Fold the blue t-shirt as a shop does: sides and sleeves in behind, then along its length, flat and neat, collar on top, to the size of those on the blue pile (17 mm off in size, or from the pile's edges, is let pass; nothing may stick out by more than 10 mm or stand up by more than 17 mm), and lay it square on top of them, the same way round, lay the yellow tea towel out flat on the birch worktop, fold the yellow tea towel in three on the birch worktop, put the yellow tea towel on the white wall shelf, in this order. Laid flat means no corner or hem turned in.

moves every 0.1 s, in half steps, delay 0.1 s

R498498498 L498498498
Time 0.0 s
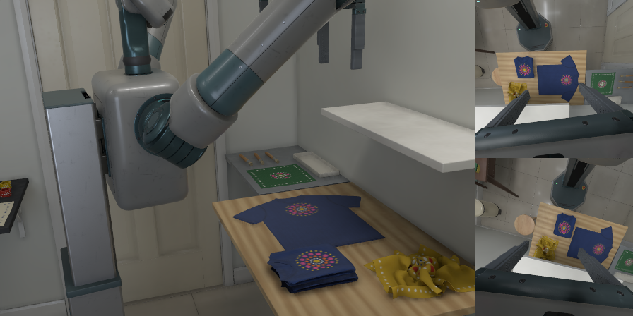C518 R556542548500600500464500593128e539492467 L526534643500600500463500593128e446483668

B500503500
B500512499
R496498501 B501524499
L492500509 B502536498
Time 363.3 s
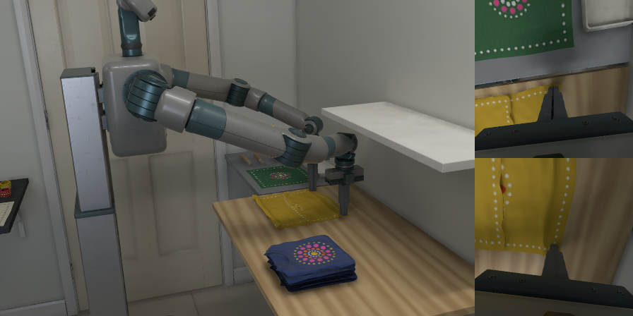C518 R586692667500600501597500525000e531607603 L568692730500600500597500525000e494592760

R494502497
hold
hold
R496502497
hold
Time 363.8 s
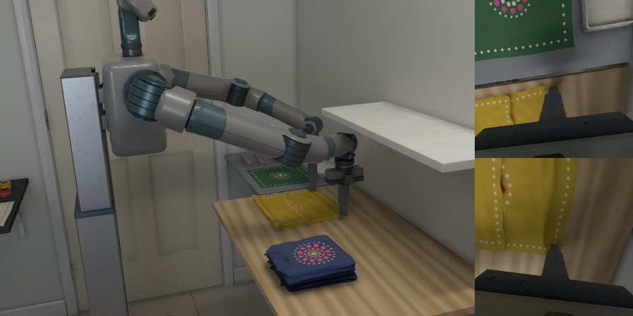C518 R586692667500600501597500525000e531607603 L568692730500600500597500525000e494592760

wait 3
R496496497499500496500 L496494499501500496500
R494488497501500492500 L494486499501500492500
R494482497503500486500 L494478499504500489500
R492474497505500485500 L492472499505500485500
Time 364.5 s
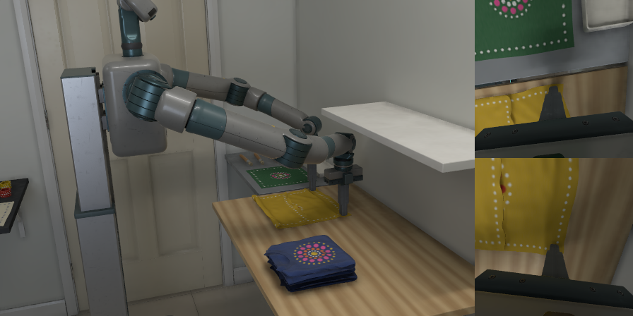C518 R586692667502600501597497525000e531607602 L567692730503600501597497525000e493592761

R491474496506500481500 L492472497506500481500
R489474496506500481500 L490474498506500481500
R489478496506500481500 L492476497504500480500
R491480496505500483500 L490480498504500480500
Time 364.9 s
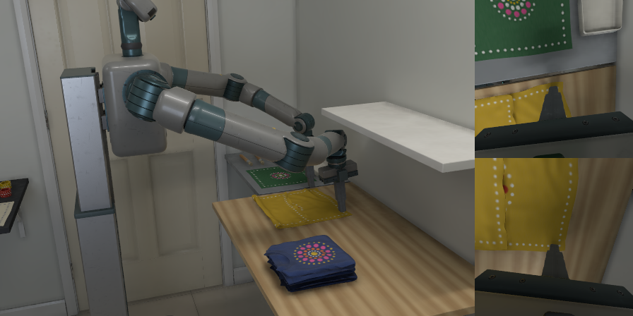C518 R584688666514599504596486525000e532607593 L566687730513599504596486525000e490588768

R491486496505500485500 L491486496503500484500
R490490498505500487500 L492490497503500486500
hold
R496496497
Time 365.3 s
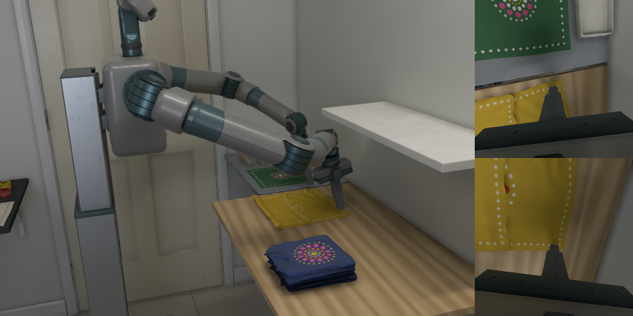C518 R583686666522597506594477524000e531608586 L565685730523597506594477524000e487586773

hold
hold
hold
R500498500500500502510 L498498500500500502510
R502500502499500504514 L498500500499500504514
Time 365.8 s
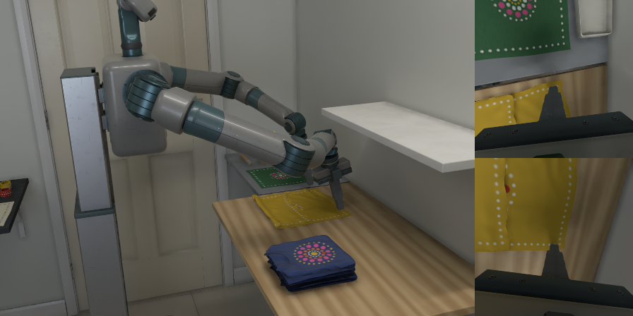C518 R583685666523597506594476524000e531608585 L565685730523597506594476524000e487586773

R504504503499500506500 L500502498499500506500
R503506505499500508512 L500506498499500508512
R504508503496500509500 L502506498498500510500
R504508503496500511513 L500508498498500512513
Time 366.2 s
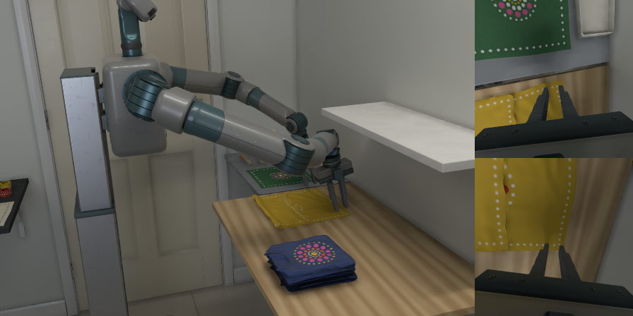C518 R584686666520598506595479524026e531608587 L566686730520598505595479524026e488587772

R504510503496500511500 L500508498497500514500
R504510503495500513503 L500510500495500513503
R504510501495500513500 L500510500495500513500
R502508502497500514500 L500510500495500513500
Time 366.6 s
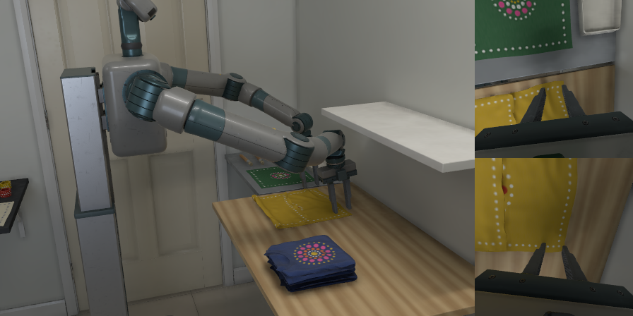C518 R585688667513599504596486525042e532607593 L566688730513599504596486525042e490588769

R502508500497500514500 L500508498497500514500
R500508500497500514500 L500508500497500514500
R500508500496500511500 L498510498498500512500
R500510500496500509500 L498512500499500508500
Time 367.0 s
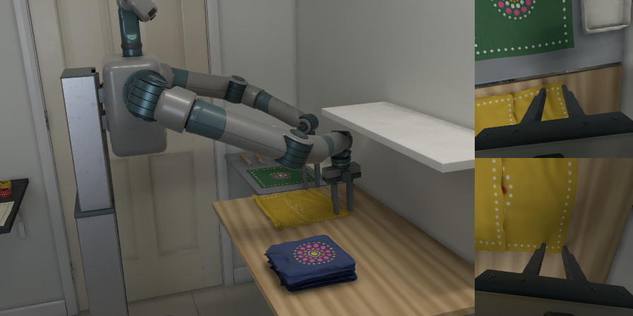C518 R585690667505600502597495525042e532606599 L566689730505600501597495525042e492590764

R498512500 L496514499499500506500
R498512498 L498514500e510510477
R498508500
R498504500500500500496 L498502498500500500496
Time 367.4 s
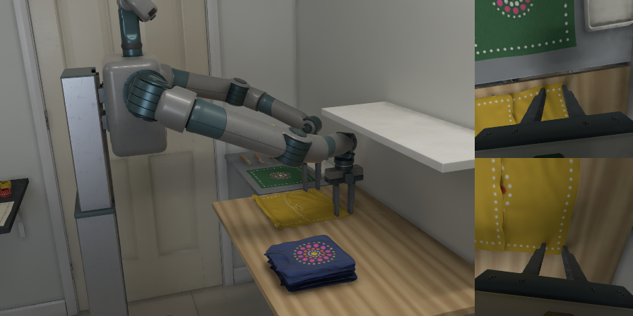C518 R586692668500600500597500525042e531607603 L566692730500600500597500525042e493592761

R496504499 L494502499
R492504497500500500494 L492502499500500500496
R491504496 L490502498
R491504496500500500496 L490502498500500500496
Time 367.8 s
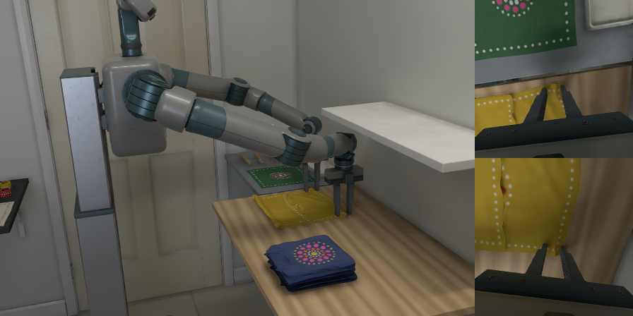C518 R585692668500600500597500525034e531607604 L566692729500600500597500525034e494592761

R489504496 L490502498
R491504496500500500496 L490502498500500500496
R491504496 L490502498
R492504497 L492502499500500500497
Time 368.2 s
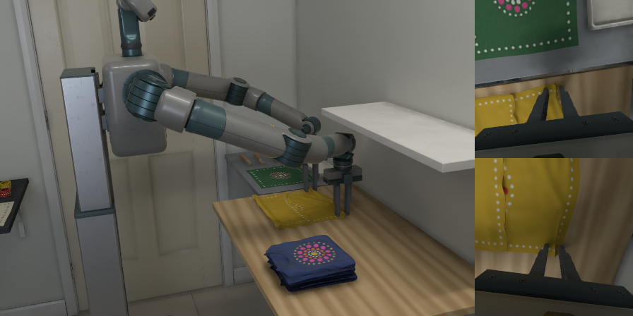C518 R584692667500600500597500525026e531607602 L565692729500600500597500525026e493592762

R492504497
L494502499
hold
R494504497500500500497
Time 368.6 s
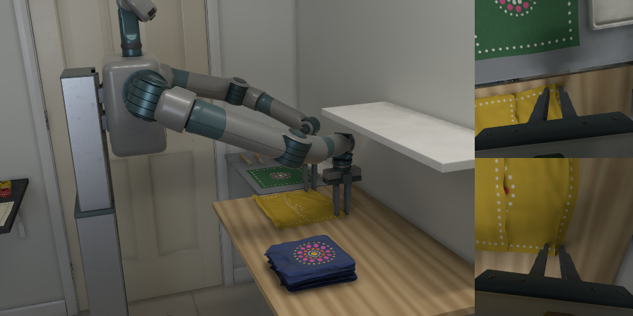C518 R584692667500600500597500525026e531607602 L565692729500600500597500525023e493592762

hold
R494504497
hold
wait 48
R492504497500500500496 L492502497500500500495
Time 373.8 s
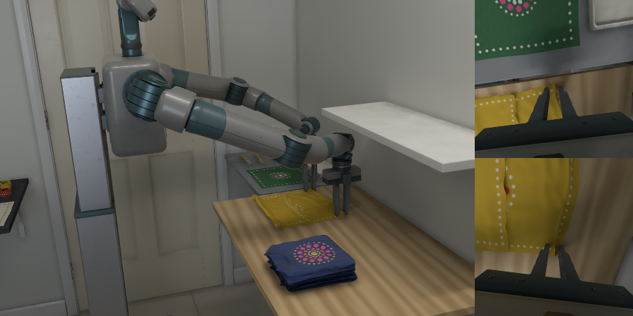C518 R584692667500600500597500525023e531607601 L564692729500600500597500525023e493592763

R489504496500500500490 L489502496500500500490
R487504494 L487502495
R487504494 L486502497
hold
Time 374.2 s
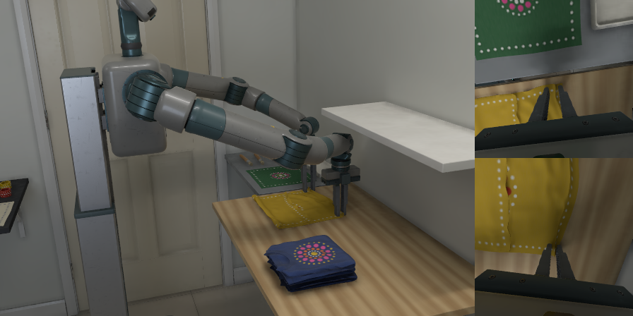C518 R583692667501600500597499525013e531607600 L563692729501600500597499525023e492591763

hold
hold
R494504497500500502493 L496502499500500502493
R494504497500500502493 L496502499500500502493
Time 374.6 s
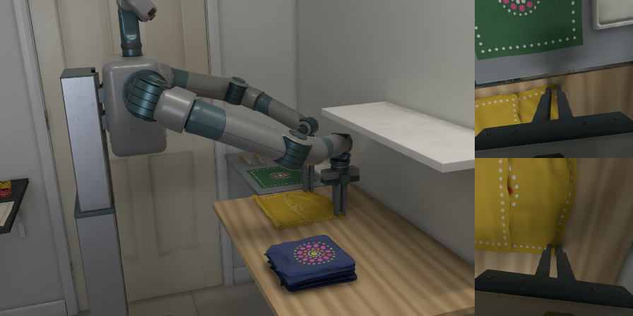C518 R582692667501600500597499525013e531608599 L563692729501600500597499525004e492591764

R496504497500500502494 L496502499500500500495
hold
hold
hold
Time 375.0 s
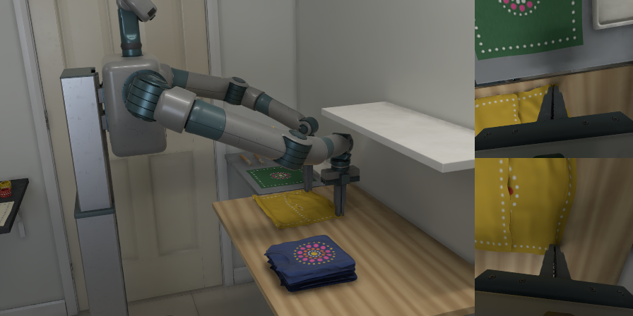C518 R582692667500600500597500525003e531607600 L563692729500600500597500525002e492591764

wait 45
R494502497 L496500499
R494500497 L496498499
hold
L496498499
hold
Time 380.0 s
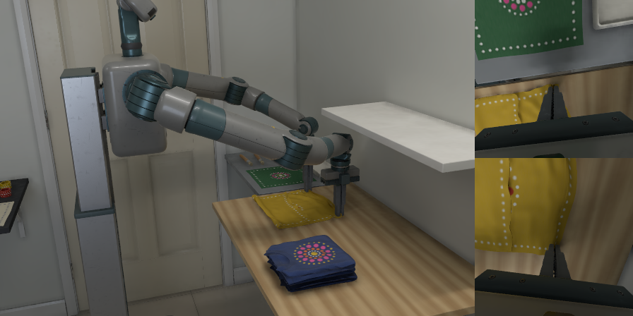C518 R582692667500600500597500525003e531608600 L563692729500600500597500525002e492591764

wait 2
R496494499501500496500 L498492500501500496500
R496490499501500492500 L498486500503500492500
R496482499505500487500 L500480500504500489500
R498476498505500483500 L498476498505500485500
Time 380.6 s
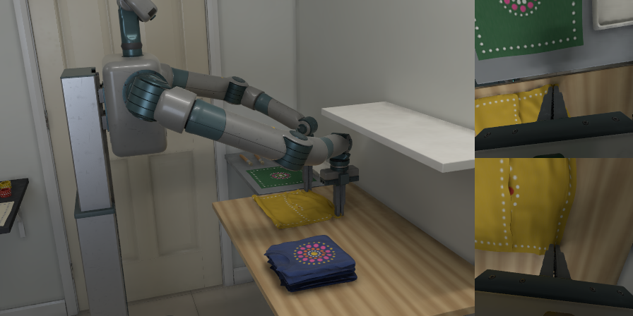C518 R582692667501600500597499525003e531608598 L562692729502600501597498525002e491591765

R496474497506502481500 L498474498506500481500
R494474497506500481500 L496474499506500479500
R492476497506500481500 L494476499504500480500e485480528
R491478496506500481500 L492480499504500480500
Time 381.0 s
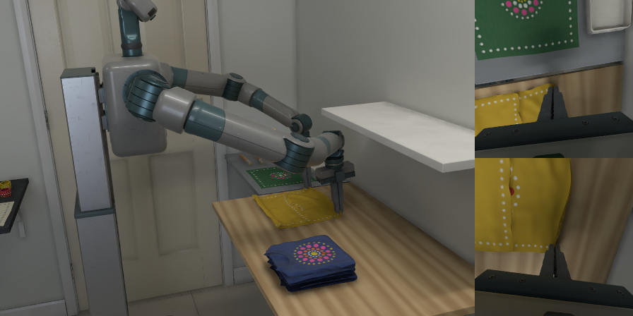C518 R581688666512599503596488525003e531607591 L562688729512599504596488525002e489588770

R490482498505500485500 L491482496503500484500
R491486496505500487500 L491486496503500486500
hold
L496494497
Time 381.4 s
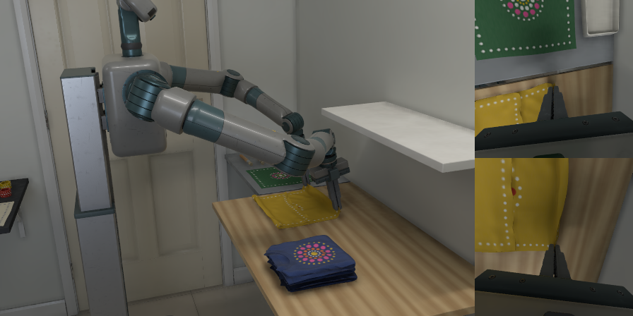C518 R580685666522597506594478524003e531607585 L561685728522597506594478524002e486585775

hold
R498498500
L498498500
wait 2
R496494499501500496500 L498496500503500496500
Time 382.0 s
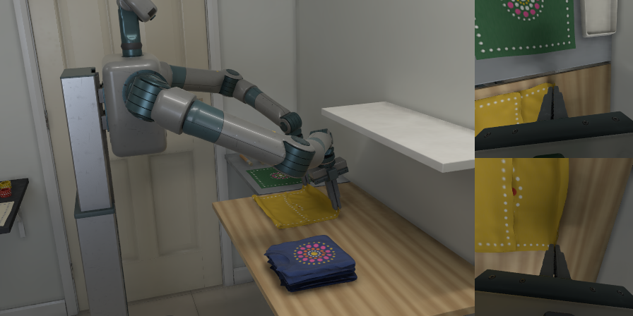C518 R580685666523597506594476524003e531608584 L561685728523597506594476524002e486585775

R496490497501500494500 L496492499503500494500
R494486497502500490500 L494488499504500491500
R492482497504500491500 L492484497502500488500
R489480496504500489500 L488482498503500486500
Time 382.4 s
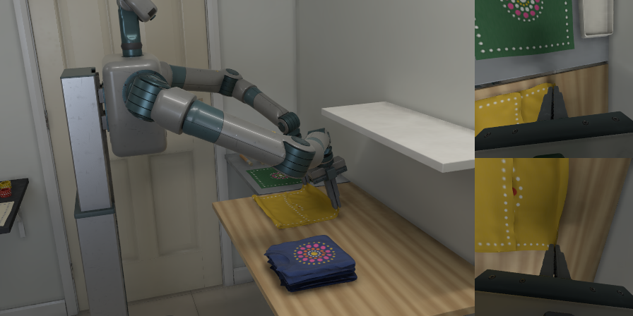C518 R579684666527596507593472524003e531608582 L561683728527596507593473524002e485584776

R487476495505500487500 L487480495505500487500
R483474495503500484500 L483478495505500485500
R477472494503500482500 L481474492505500485500
R473470491505500483500 L475472491505500483500
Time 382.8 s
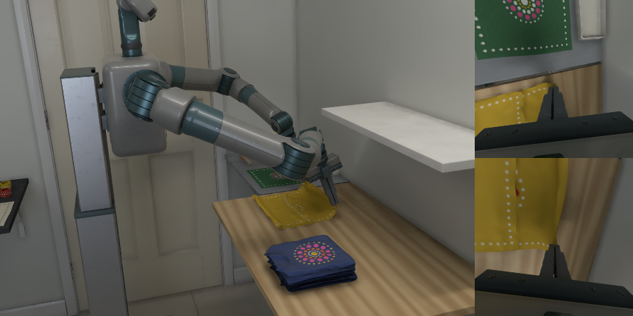C518 R577680665534594509591465523003e530608578 L559680728534593509590464523002e483584779

R468466488505500483500 L471468491505500483500
R460462486505500483500 L466466488505500483500
R452462483505500485500 L458464486503500482500e482494519
R444466482505500485500 L452468483503500484500
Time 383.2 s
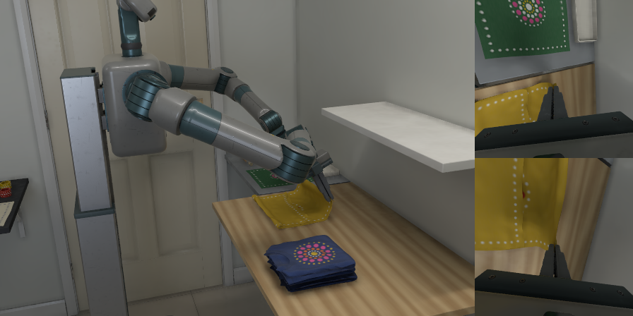C518 R572674663544589512586455522003e529608572 L554675726544589511586455522002e480583783

R441474479503500486500 L446476482503500486500
R437480480502500488500 L445484480504500489500
R439488480502502490500 L445490480504500489500
R440500481501502492500 L446498482
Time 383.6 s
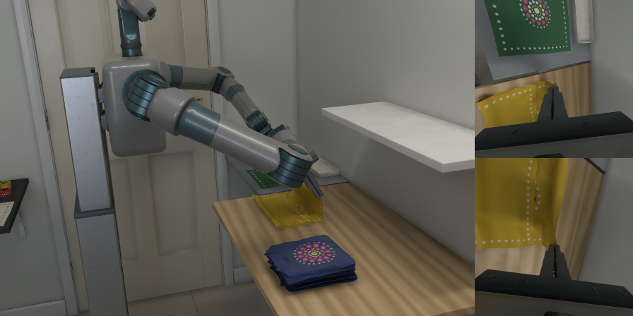C518 R562670660551585514582448521003e527609567 L545671723551585513583448521002e477583786

R442510481501500494500 L448508482501500494500
R446520482501500496500 L454518485501500496500
R450528483 L456524486
R456530486500500498500 L462526487
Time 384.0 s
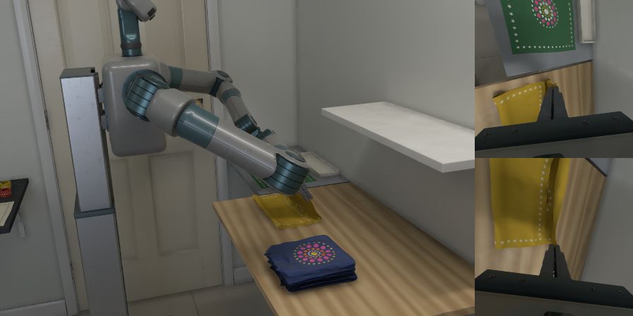C518 R553672657554583514581445521003e524613563 L537673721554583514581445521002e475587786

R462530487 L466524488500500498500
R465528490 L470524488e499520494
R469524490 L473522491
R473522493 L477520492
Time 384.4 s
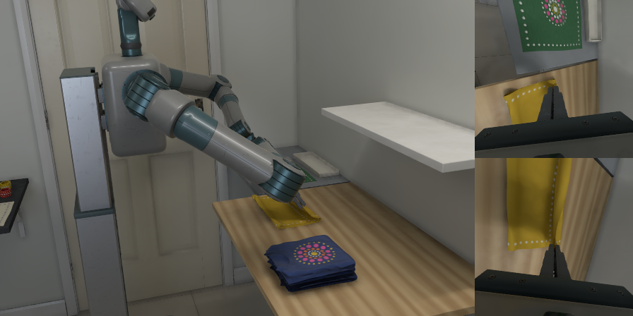C518 R547677655554583514580444521003e521617562 L532678719554583514580444521002e473592786

R479518494 L481518494
R487512495 L487510495
hold
L496500499
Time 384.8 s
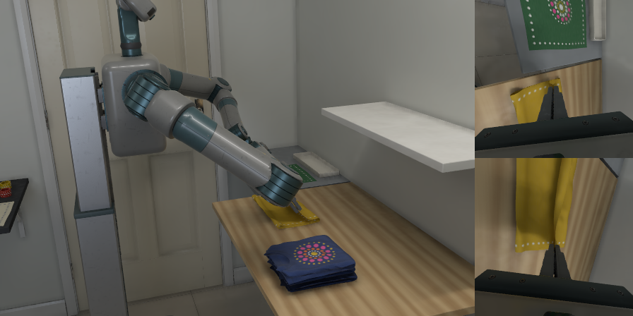C518 R544680654554583514580444521003e519619561 L529680718554583514580444521002e473594785

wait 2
R494500499 L496500499
R490504498500500502500 L494504499500500502500
R487508495 L490506498
R483510495499500504500 L487510495499500504500
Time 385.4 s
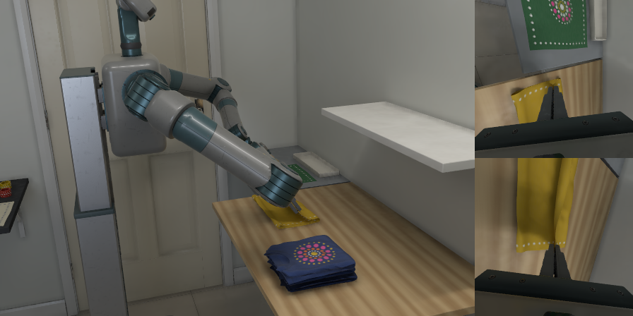C518 R543681654554583514580444521003e519620561 L529681718554583514580444521002e473595785

R481512494499500506500 L485510495499500506500
R477512494499500506500 L483512495499500506500
R477514494499500506500 L483512495499500506500
R475516493499500506500 L481514494499500506500
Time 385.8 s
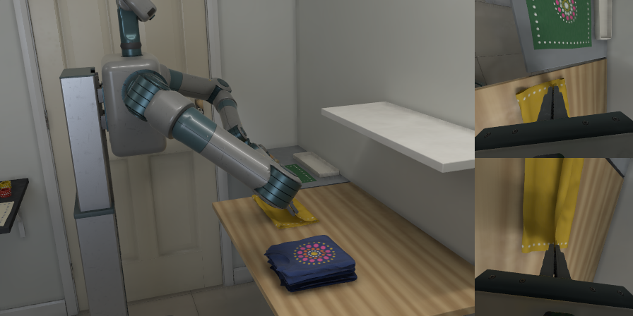C518 R540683653551585514582447521003e518621561 L526683717551585513582447521002e473595785

R475516493499500506500 L481514494499500506500
R477514494497500506500 L481514494499500506500
R479514494497500506500 L482512497499500506500
R481512494499500506500 L484512497499500506500
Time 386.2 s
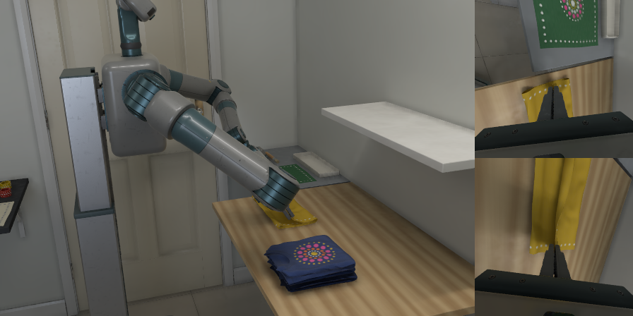C518 R536686652548587513584450522003e517622560 L523686716548587513584450522002e473597785

R483510495499500506500 L486510497
R485508495 L489508496499500504500
hold
hold
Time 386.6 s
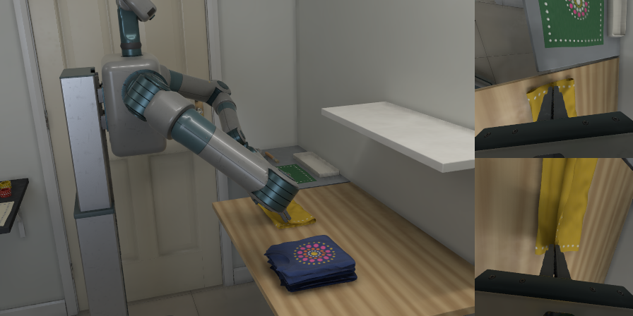C518 R534688652546588512585453522003e516623560 L521688716546588512585452522002e472598785

hold
L498498500
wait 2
R496498499500500502517 L496498499500500502518
R496496499499500504537 L496496499497500504538
R496492499499500508500 L496494499497500506500
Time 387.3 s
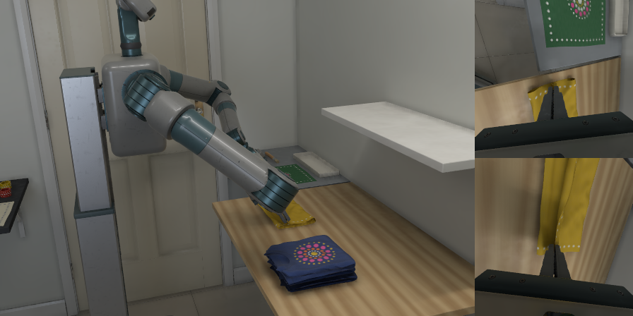C518 R533688652545588512586453522004e516623560 L521688716545588512586453522010e472598785

R496490499498500510511 L496490499496500509506
R498480500495500513500 L496480497497500514500
R500474500495500517497 L498472498497500518497
R504470501495500517500 L502470498495500517500e516458501
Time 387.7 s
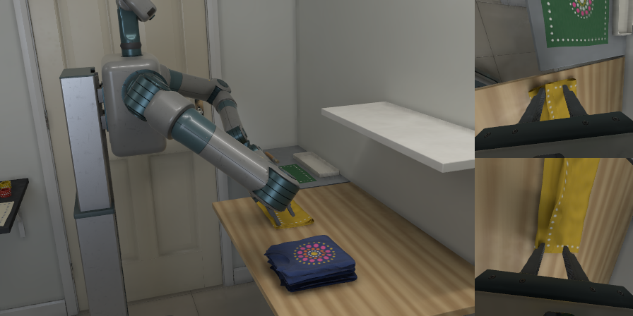C518 R532687651541591511588458523046e517622560 L520687716541591510588458523046e473595785

R508472503495500515497 L506472499495500515495
R511474506495500513500 L510474500495500513500
R515474509495500513495 L513472498497500514496
R517476509497500516500 L514476499497500516500
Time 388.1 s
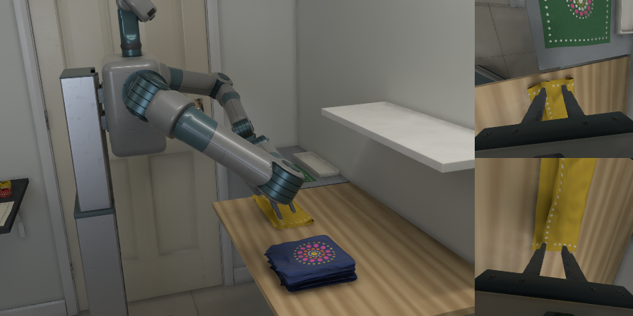C518 R534682652532594508591467524040e521618562 L522682716532594508591467524040e475589786

R519480510497500516495 L517480497495500515494
R521486510495500517500 L519488497495500517500
R522492512495500517494 L519492497495500517495
R522498514494500519500 L521496496494500519500
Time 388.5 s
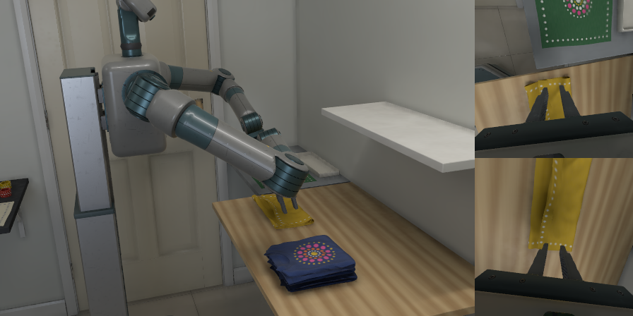C518 R537679654523597506594476524030e524614565 L524679716523597506594476524030e477584785

R524500515496500520496 L521500496494500519495
R522502514495500517500 L519502497494500519500
R520504514495500517496 L519504497495500517496
R518504513495500515500 L517504497497500516500
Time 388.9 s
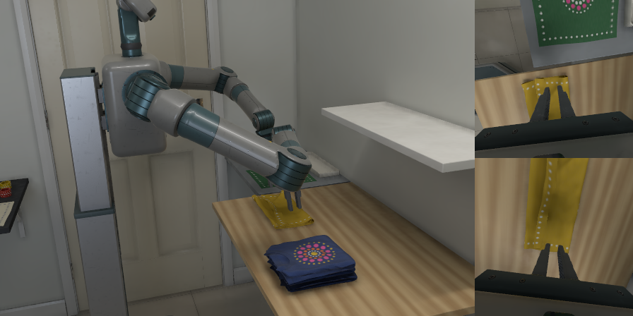C518 R541679656513599504596486525020e526612569 L528679715513599503596486525020e480583782

R518506512497500514497 L515506497497500514497
R516506511498500512500 L513506496498500512500
R513506508498500510500 L511506496496500509500
R507504505
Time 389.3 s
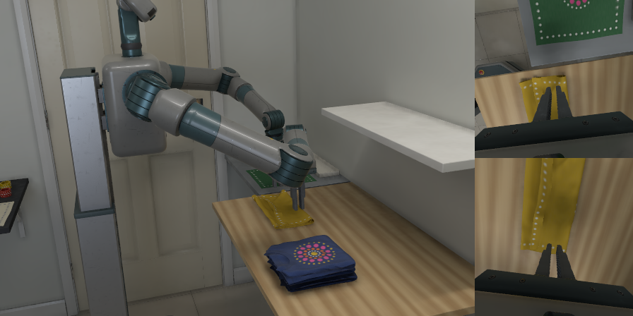C518 R545681658503600501597497525013e528611574 L531680715503600501597497525013e483583779

R502502502499500504500 L502502500
Le505496495
L498500500500500500500
R498498500 L498498500
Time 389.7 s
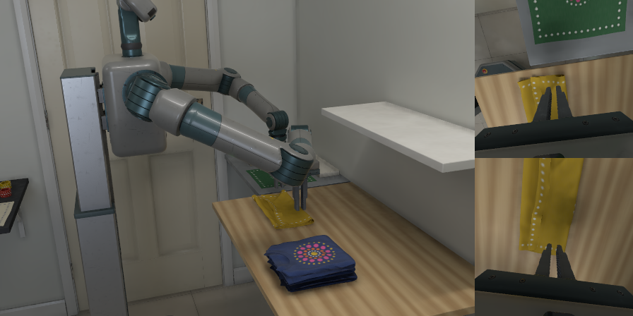C518 R546681659500600500597500525013e528611576 L532681714500600500597500525013e484583778

hold
R496500499 L496498499
R491502496 L492502499
R483508495 L488508498
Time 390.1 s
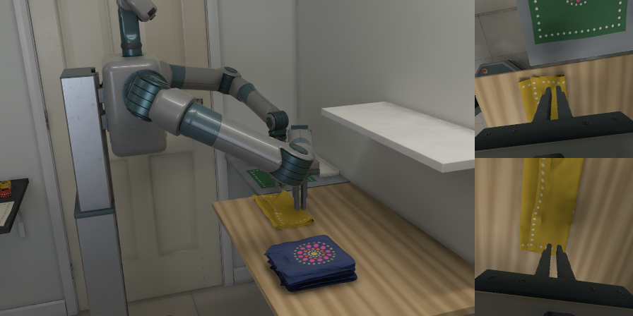C518 R546682659500600500597500525013e528611576 L532681714500600500597500525013e484582778

R477512492 L486512497500500502500
R475516491500500502500 L484516497
R475520491 L484520497
R479524494 L484526497
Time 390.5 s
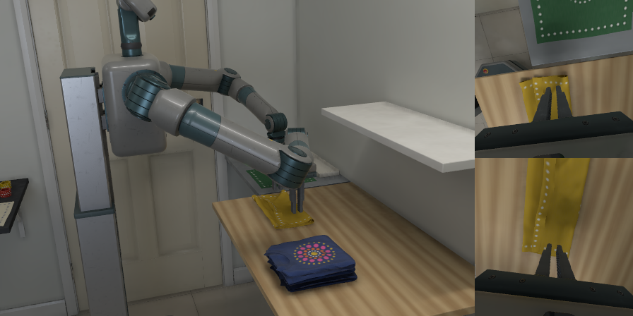C518 R542684658499600500597501525013e527612574 L530683714500600500597501525013e484584778

R483528495 L486528497500500502500
R489528496 L490528498
R492526497 L494526499
R496524499 L496524499
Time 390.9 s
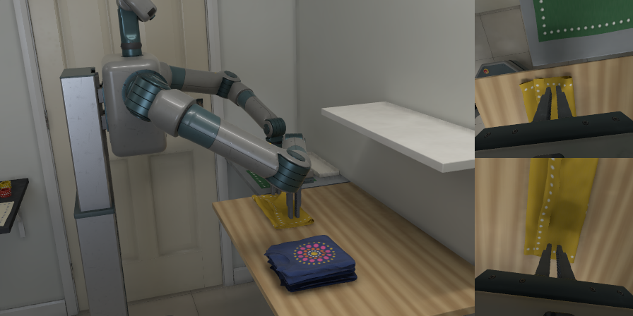C518 R540689657499600500597501525013e526615574 L528688714499600500597502525013e483587778

R496520499 L496520497
R494514499500500500506 L494514497500500498506
R491506496 L491506496
R487502495500500500507 L487502495500500500513
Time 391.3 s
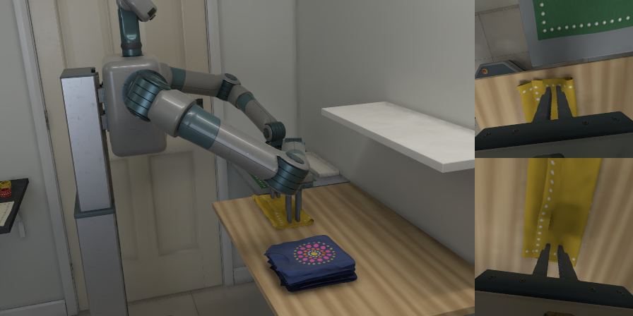C518 R539692657499600500597501525019e525616574 L528692714499600500597501525019e483589777

R485502495 L484500497
R487502495500500500508 L486500497500500500508
R487502495 L486500497
R487502495500500500508 L487500495500500500508
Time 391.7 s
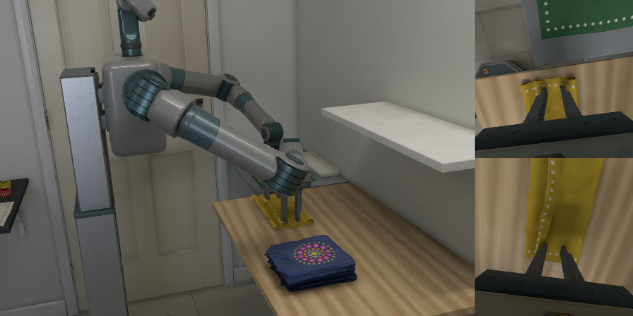C518 R537692657499600500597501525034e524617573 L526692713499600500597501525034e483590777

R485500495 L487500495
R485502495500500502508 L487500495500500500508
R485502495 L486500497
R487502495500500502508 L486500497500500500508
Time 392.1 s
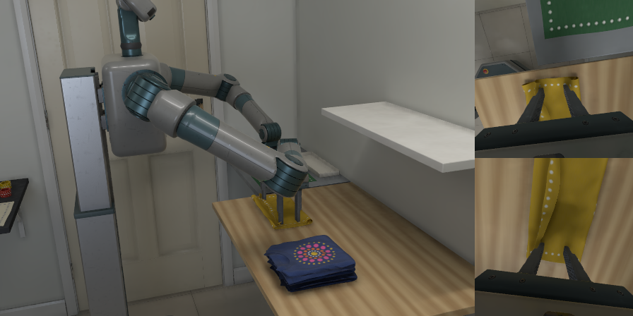C518 R535692656499600500597501525050e524617572 L524692713499600500597501525050e482590778

R485502495 L486500497
R487502495500500500508 L487500495500500502508
R485502493 L487500495
R485502493500500500509 L487500495500500500508
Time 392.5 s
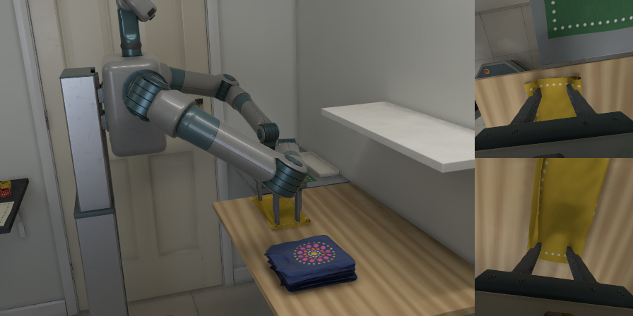C518 R534692656499600500597501525065e524618572 L522692712499600500597501525066e482590778

R485502493 L487500495
R487502495500500502507 L488500498500500500506
hold
L494500499
